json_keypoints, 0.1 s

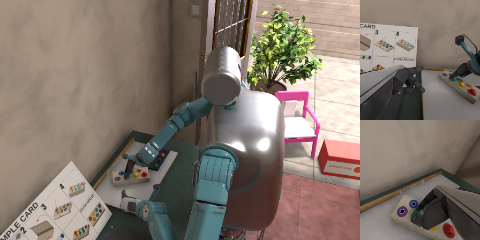R 510 -56 55, 36 35 -86, 41 -89 -19, 4, tips 16 32 124, 16 56 125, 7 45 66. L 392 122 104, 17 -68 -71, -97 -24 0, 0, tips 52 -87 90, 16 -56 126, 6 -44 74. Base. Camera -14 894 1117, 22 -79 -58, -96 -28 1
{"right": {"points": [466.1, -98.2, 158.1, 504.9, -45.7, 56.8, 514.8, -66.8, 52.4], "thumb": [15.9, 31.8, 124.4], "index": [16.1, 56.3, 125.3], "middle": [6.7, 44.8, 65.5]}, "left": {"points": [371.5, 204.2, 189.1, 382.1, 119.7, 104.0, 401.5, 124.5, 104.0], "thumb": [51.5, -87.1, 90.3], "index": [15.7, -56.1, 126.2], "middle": [6.2, -43.7, 74.3]}, "base": [0.0, 0.0, 0.000]}

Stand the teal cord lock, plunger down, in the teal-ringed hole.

{"right": {"points": [447.0, -92.2, 150.2, 501.2, -45.6, 53.2, 509.9, -63.6, 51.5], "thumb": [15.9, 39.8, 122.4], "index": [17.1, 50.3, 123.3], "middle": [6.6, 44.1, 64.8]}, "left": {"points": [371.4, 204.2, 189.1, 382.0, 119.7, 104.1, 401.4, 124.5, 104.0], "thumb": [30.5, -45.1, 80.3], "index": [11.4, -53.4, 124.9], "middle": [6.4, -43.7, 75.1]}}
